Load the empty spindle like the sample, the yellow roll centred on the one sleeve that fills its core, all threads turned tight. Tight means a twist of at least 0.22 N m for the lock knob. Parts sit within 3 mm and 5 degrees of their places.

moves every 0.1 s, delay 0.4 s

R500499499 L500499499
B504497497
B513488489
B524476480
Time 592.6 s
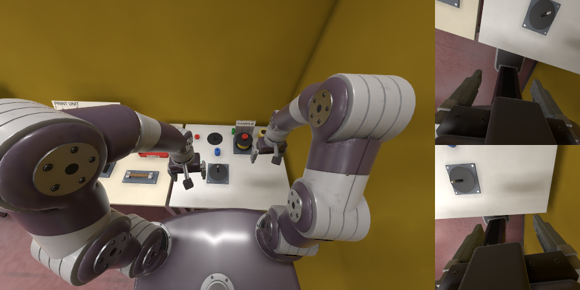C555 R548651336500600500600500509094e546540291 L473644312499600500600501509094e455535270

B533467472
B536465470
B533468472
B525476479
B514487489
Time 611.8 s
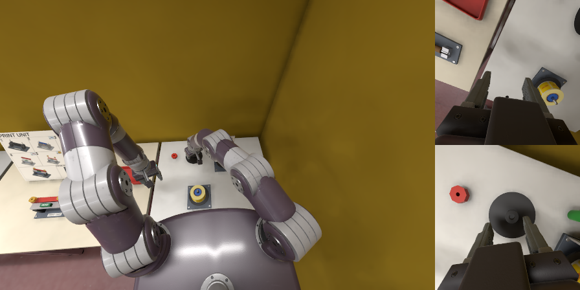C555 R460718382481594527582500558058e500614327 L422685325500600500593500537062e429560308

R498514504
R498518504
R499515504
R500509501
hold
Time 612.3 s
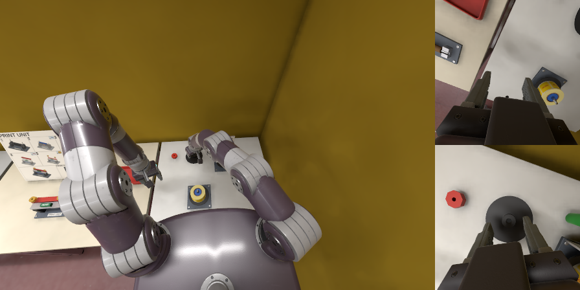C555 R460720384481594528582500557058e501616328 L422685325500600500593500537062e429560309

hold
R501499499
R501499500501500500462
hold
hold
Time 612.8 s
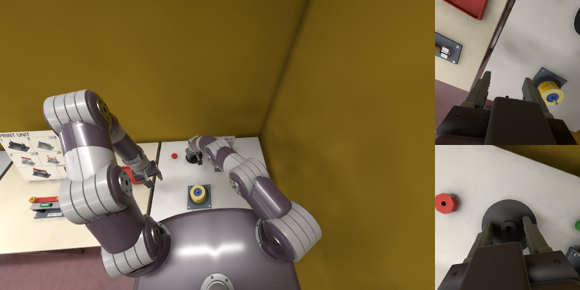C555 R459726386481594528582500557058e501625327 L422685325500600500593500537062e429560309

hold
R501497497
R502488492
R504477486500499500500
R506468475500498500500
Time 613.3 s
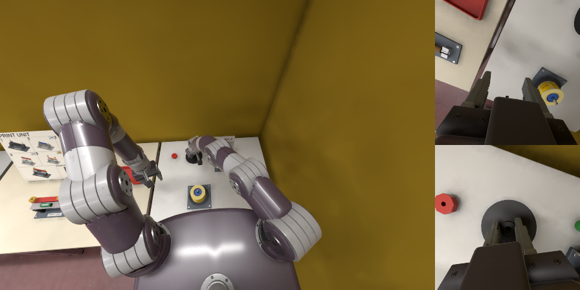C555 R459726386481594529582499557029e501625327 L422685325500600500593500537062e429560309

R508465464499497500500
R509465457499496500500
R509468454499496499500
R509470453499495499500
R509473452499495500500
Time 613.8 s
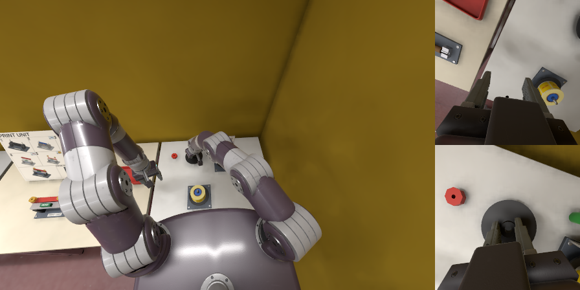C555 R460719381480594529581499558029e500612326 L422686325500600500593500537062e429560308

R510475451499494500500e498460482 Le500500499
R510477449499494499500e497464481 Le500501498
R509480447499493499500e498469477
R509485446500493499500e499476475 Le500500499
R510491446500492500500e498483476
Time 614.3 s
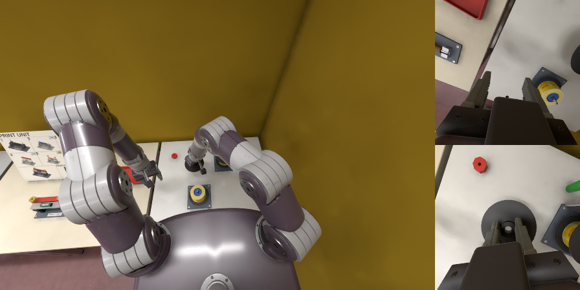C555 R465703359477594527577500564029e501587317 L422685325500600500593500537062e429560309

R510498448499491500500e495490480 Le500500499
R508506458499492500500
R506512472499495500500
R503510485499497500500
hold
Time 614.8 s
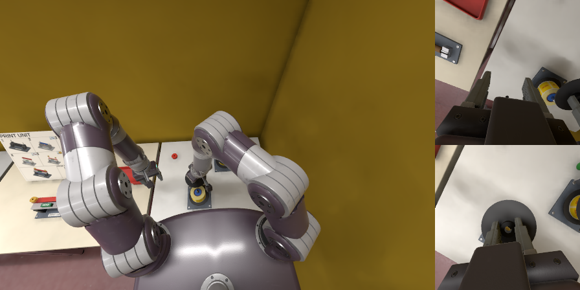C555 R470694333475594525568499573029e500573305 L422686326500600500593500537062e430562309

hold
hold
hold
hold
R501500500
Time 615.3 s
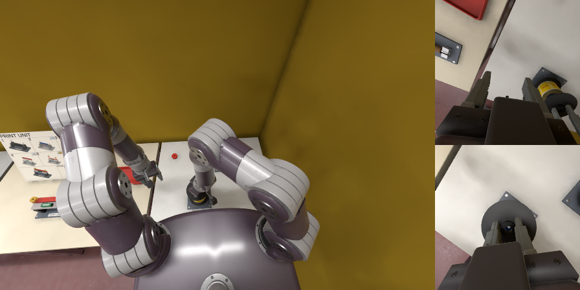C555 R472698320473594521562500579029e497575302 L422687326500600500593500537062e430562308

R500502500
R501505499
R501507499
R501508499
R501509499
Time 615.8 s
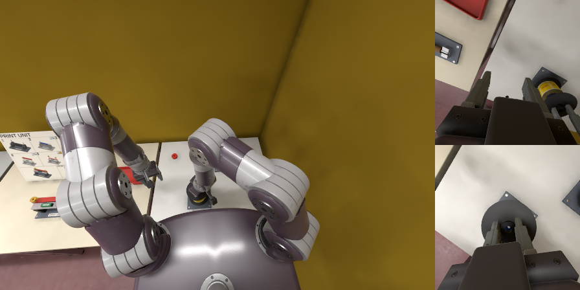C555 R472698321473594521562500579029e497575302 L422687326500600500593500537062e430562308

R501511499
R501512499
R501510499
R500508499
hold
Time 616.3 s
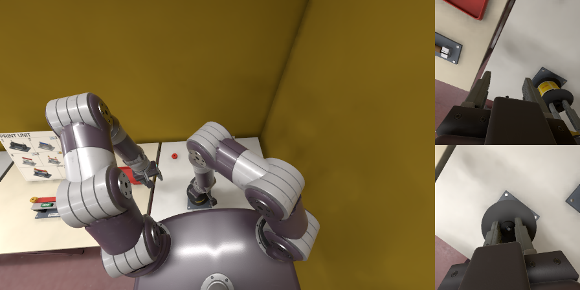C555 R472703320473594521562500579029e496578303 L422687326500600500593500537062e430562308

hold
hold
R500500499500500500525 L502502510500498500500
L504506522500497500500
L505514534500495500500
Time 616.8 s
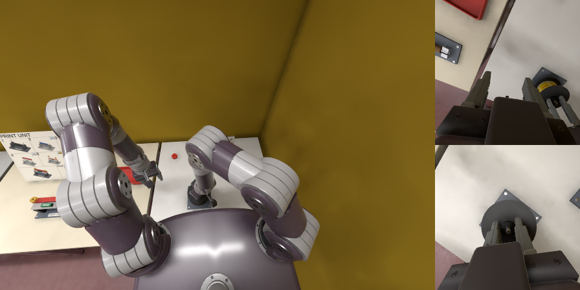C555 R472707320473594521562500579029e494583304 L422686326500600500593500537062e429562308

R502497500 L506521542501493500500
R505485500499501499500 L507525546501491500500
R511471501498503497500 L507526546501491500500
R525463504496507495500 L507527545501490500500
R539463509495511494500 L507528544501490500500
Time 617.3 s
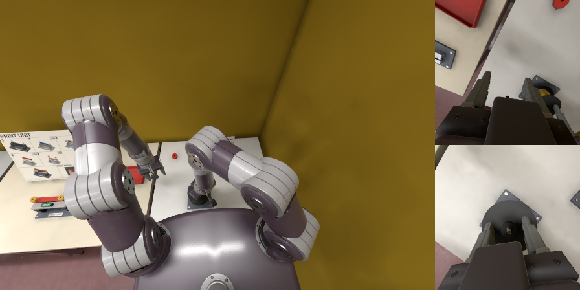C555 R472707321473594521562500579054e494583304 L423690334500600499591500541062e431566313

R551471513494515494500 L507529545501489500500
R556480515493517494500 L507528545502489500500
R557487515493519494500 L506528546502489500500
R556491514493519495500 L506527543502489500500
R555495513493520496500e536496510 L505523536502491500500e504530507
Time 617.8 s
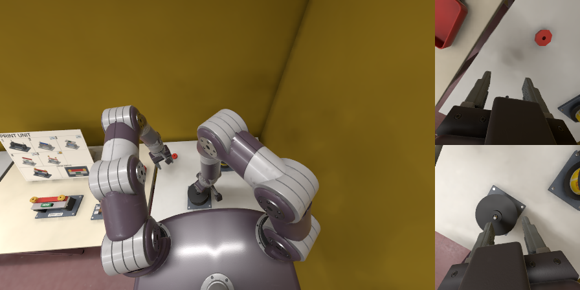C555 R483692324482597518570500571054e503569303 L426706360500600499582501557062e434585327

R554498512493520496500 L504516526502493500500
R554499512493520497500 L502508514
R552499512493519497500
R543500510494516497500
R533500507496512498500
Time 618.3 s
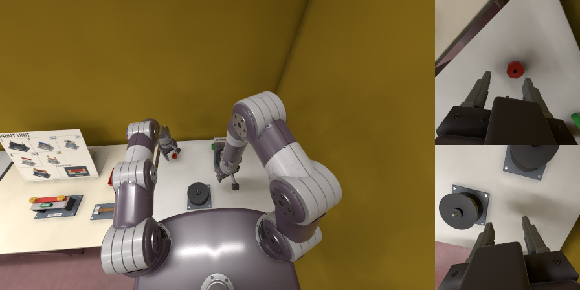C555 R510686331495599510590500544054e520561308 L428718380500600500570500571062e437608334

R518500503498507498500
R507500500
hold
hold
R501499499500500500500
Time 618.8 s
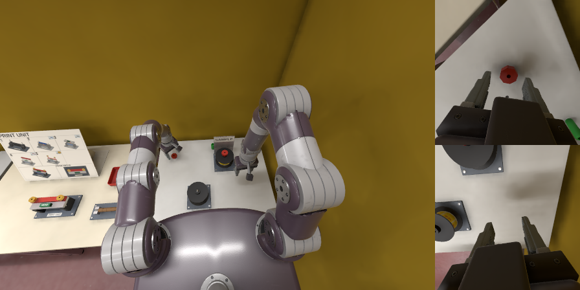C555 R531686337499600501598501518054e535561315 L428720383500600500569500573062e437612335

L500500499
L501507500500502500500
L501514500500503500500
L501517500500504500500
L501515501500504500500
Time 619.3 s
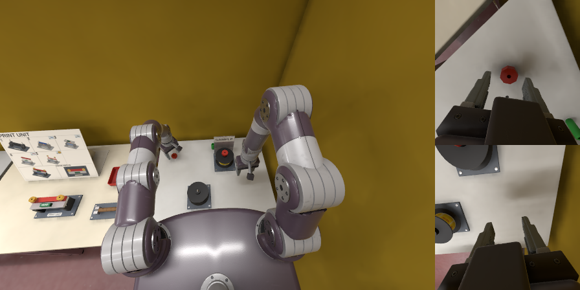C555 R532686337500600500599500517054e536561315 L428720383500600500569500573062e437612335

L501509500500503500500
R500499499
hold
hold
L500498499500500500464
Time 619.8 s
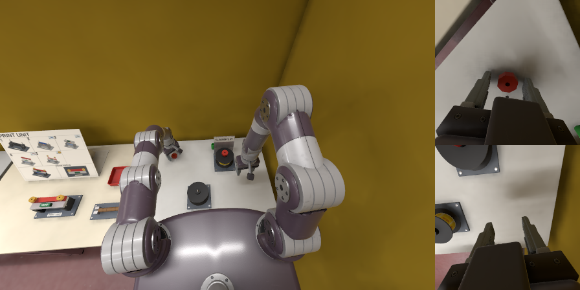C555 R532686337500600500599500517054e536561315 L429727384500600499573500569062e437620334

hold
L500499499
hold
L501498498
L505488492500499500500
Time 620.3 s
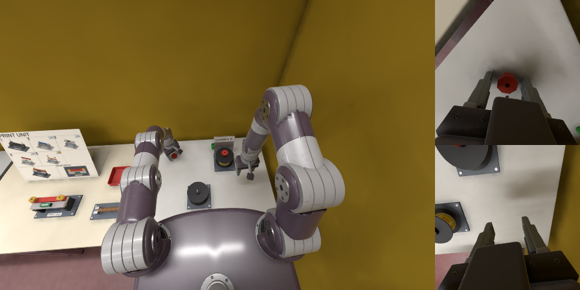C555 R531686337500600500599500517054e536561315 L429727384500600500573500568041e437622334

L511477484501498500500
L519469473500497500500
L525467462499497500500
L529468457499498500500
L530471455499499500500
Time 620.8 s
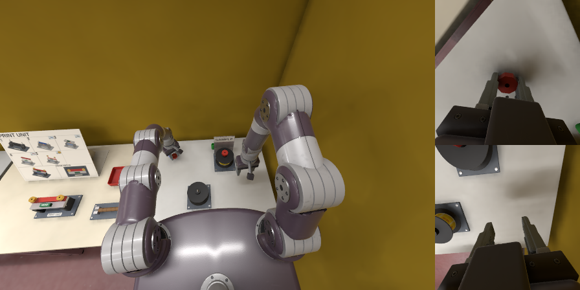C555 R532686337500600500599500517054e536561315 L429726383500600500573500569034e438619334

L531474454
L531476453
L531477453
L532479452499502500500
L533482451499504500500
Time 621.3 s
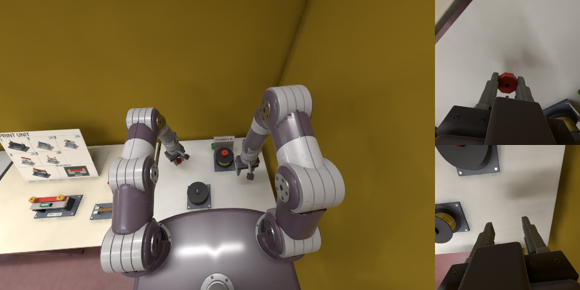C555 R531686337500600500599500517054e536561315 L443709363500600501570499571034e445591332

L533484451499505500500
Re500500499 L533488451499506499500e530483486
Re500501498 L532494452499507499500e532489489
Re500501498 L526501459499507500500e530499493
L519506469500506500500
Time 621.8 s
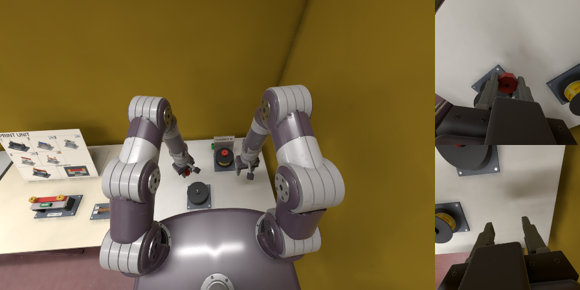C555 R531686337500600500599500517054e536561316 L460699339499600501572500569034e457574324

L510505483500504500500
L503502493
hold
hold
hold
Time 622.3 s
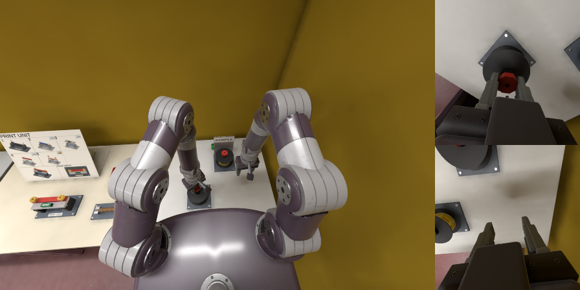C555 R531687337500600500599500517054e535563315 L472698321500600501579500561034e472571318

hold
L500500499
L500501499
L499503499
L499505499
L500505499
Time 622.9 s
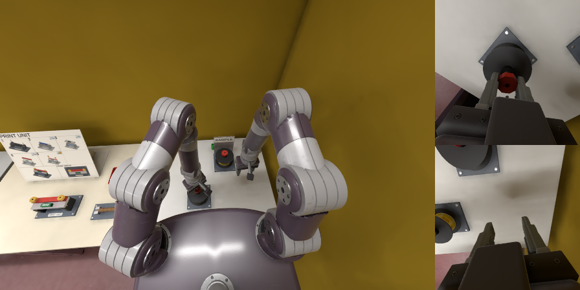C555 R531687337500600500599500517054e536563315 L473699319500600500580500560034e473572318

L500505499
L500505499
L500506499
L500504498
L500499499
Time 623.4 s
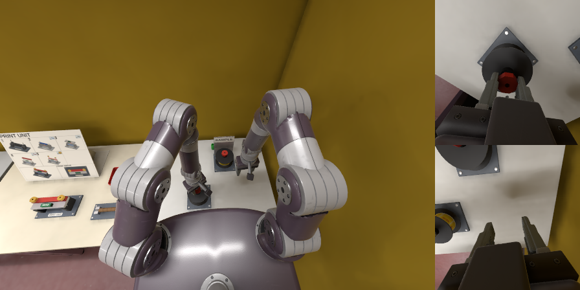C555 R531687337500600500599500517054e536563315 L473701320500600500580500560034e474574319

hold
hold
hold
hold
hold
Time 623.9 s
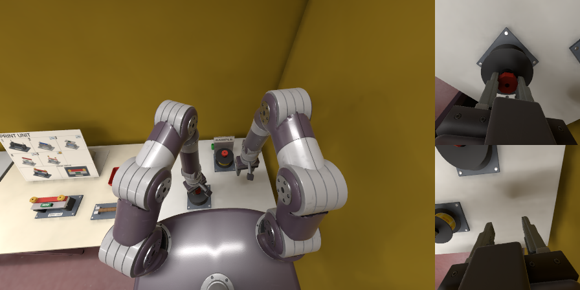C555 R531687337500600500599500517054e536563315 L473703320500600500580500560034e474575319

L500499499500521500500
L500499499500542500500
L500499499500553500500
L500499499500553500500
L500499499500553501500
L500499499500553501500
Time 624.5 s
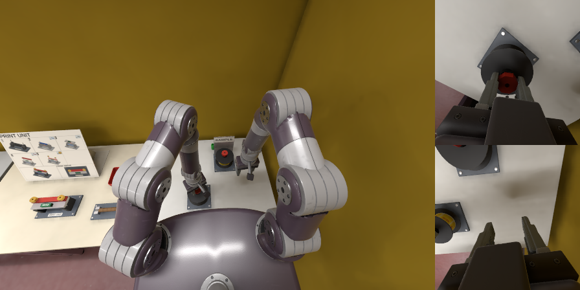C555 R531687337500600500599500517054e536563315 L473703320500600500590500543034e474575319

L500499499500553501500
L500499499500553501500
L500499499501553501500
L500499499501553501500
L500499499501553501500
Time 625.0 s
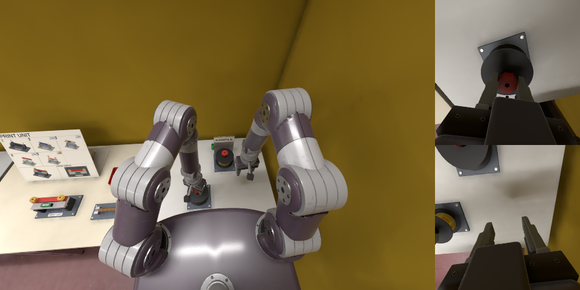C555 R531687337500600500599500517054e536563315 L473703320500600500588499452034e473575319

L500499499501553500500
L500499499501553500500
L500499499501553500500
L500499499501553500500
L500499499501553500500
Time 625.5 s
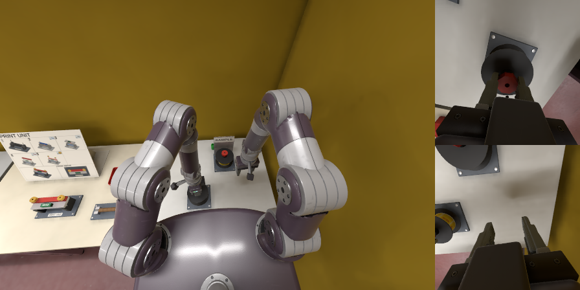C555 R531687337500600500599500517054e536563315 L473703320500600499520499402034e473575319

L500499499501553500500
L500499499501553500500
Re500500499 L500499499501553500500e502500503
L500499499501550500500
L500499499501535500500
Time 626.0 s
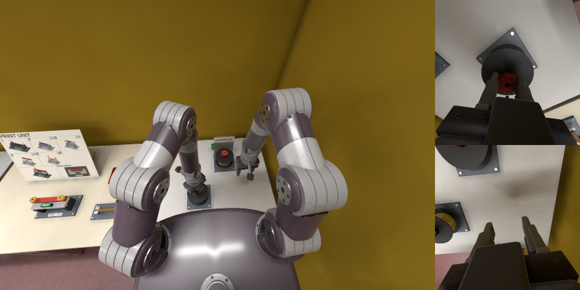C555 R531687337500600500599500517054e536563315 L473703320500600499425499433034e473576319

L500499499501518500513
L500499499501504500500
L500499499501493500500
L500500498500472499500
L500500499500453499500
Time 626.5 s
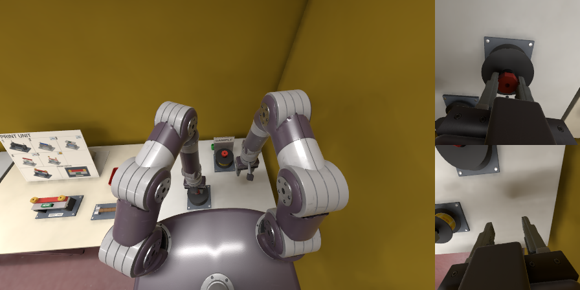C555 R531688337500600500599500517054e536564315 L473704320500600499400500506034e473576319

L499499499500443500500
L499499499500442500500
L500499499500442500500
L500500499500442500500
L500499499500442500500
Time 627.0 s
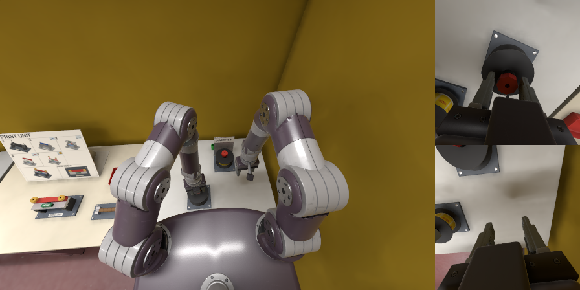C555 R531688337500600500599500517054e536564315 L473704320500600500407500462047e473576319

L500499499500442500500
L500499500500442499500
L500500499500442499500
L499499499500442500500
L499499499500442500500
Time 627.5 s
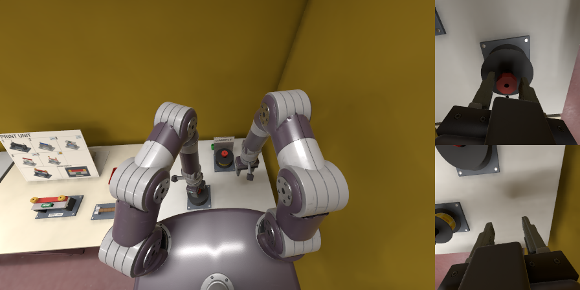C555 R531688337500600500599500517054e536564315 L473704320500600500486500401047e473576319

L500499499500442500500
L500500499500442499500
L500500499500442499500
L499499499500442500500
L500499499500442500500
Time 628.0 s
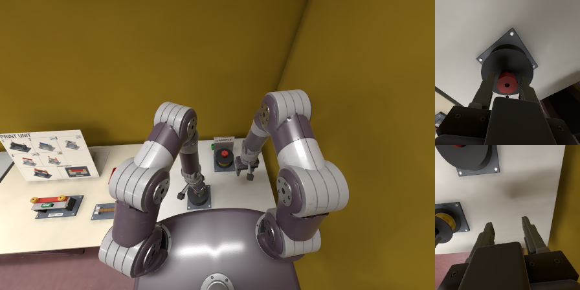C555 R531688337500600500599500517054e536564315 L473703320500600500572500431047e473576319

L500499499500442499500
L500499499500442499500
L499499499500442500500
L499500499500442500500
L500500499500441500500
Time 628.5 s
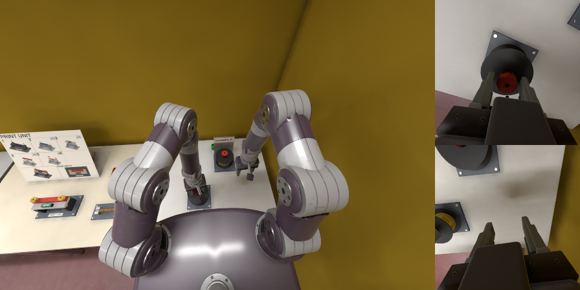C555 R531688337500600500599500517054e536564315 L473704320500600500593500538047e473576318

L500499499500442499500
L500499499501442499500
L499499499500442500500
L500499499500445500500
L500499499500465500500
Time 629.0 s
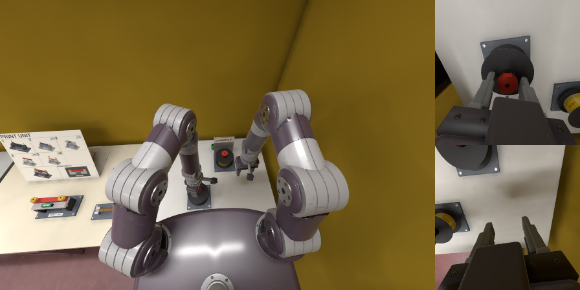C555 R531688337500600500599500517054e536564315 L473704320499600500514500599047e473577318

L500499499500486500500
L500500499500498500500
L500500499500500500479
hold
hold
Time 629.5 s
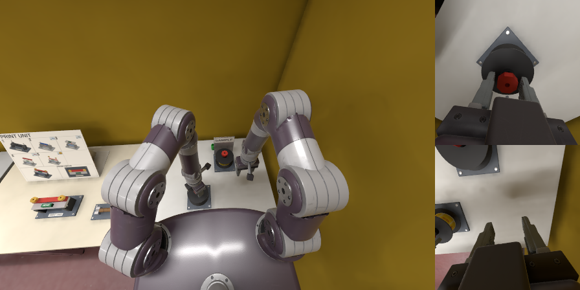C555 R531688337500600500599500517054e536564315 L473704320500600500436500577047e472576316

hold
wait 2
L499499498500524500500
L499499498500547500500
L499499498500558500500
Re500500499 L499499499500558500500e501500503
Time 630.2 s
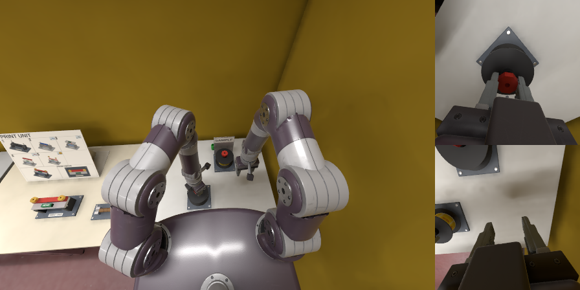C555 R531688337500600500599500517054e536564315 L473704320500600500435500576034e472577316

L499499499500559500500
L499499499501559500500
L499499499501559500500
Re500500499 L499499499501558500500e501500502
L499499499501558500500
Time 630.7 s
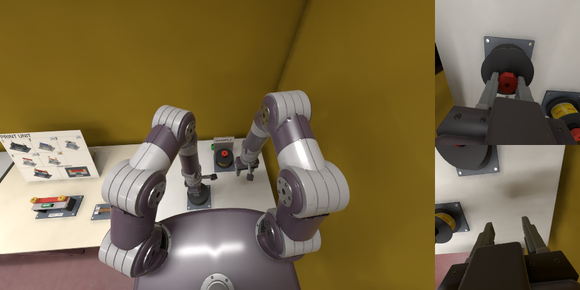C555 R531688337500600500599500517054e535564314 L473704320500600500513500599034e472577316

L500499500501558500500
L500499500501558500500
L500499500501558500500
L500499500501558500500
L500499500501559500500
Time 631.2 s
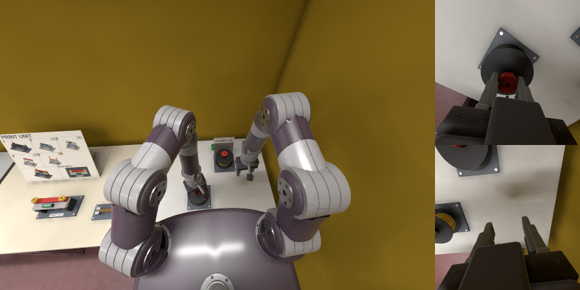C555 R531689337500600500599500517054e536565314 L473705319500600500593500537034e472578317

L500499500501558500500
L500499500501558500500
L501499499501558500500
L501499499501559500500
L501499499501559500500
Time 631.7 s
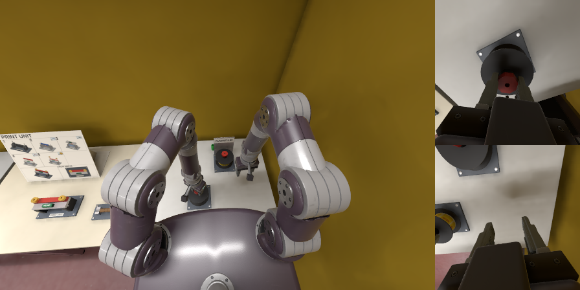C555 R531689337500600500599500517054e536565314 L473705320500600500579500438034e472578317

L501499499501558500500
L501499499501558500500
L501499499501558500500
L501499498501558500500
L501499498500558500500
